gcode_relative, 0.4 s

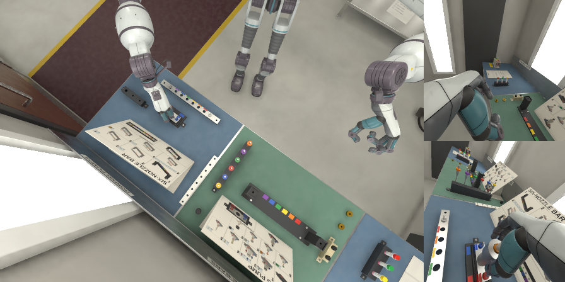R 705 -385 978, 0 1 -100, 86 50 1, 57, tips 20 19 153, 34 96 154, 9 96 154. L 732 405 1214, 60 -22 -76, -35 -94 0, 25, tips 24 -27 133, 25 -89 136, 9 -55 93. Base. Camera 990 -75 2014, -18 -6 -98, -25 97 -1

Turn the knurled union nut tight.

T1 G91 G1 X-0.5 Y-0.3 Z0.5 A-0.3 B-0.6 C29.5 S47.3
T1 M100 (thumb) 0.6 5.9 -0.1
T1 M100 (index) 0.1 -5.5 0.2
T1 M100 (middle) 0.5 -5.0 0.6
T2 G91 G1 X0.0 Y0.0 Z0.0 A0.0 B0.0 C0.0 S24.4
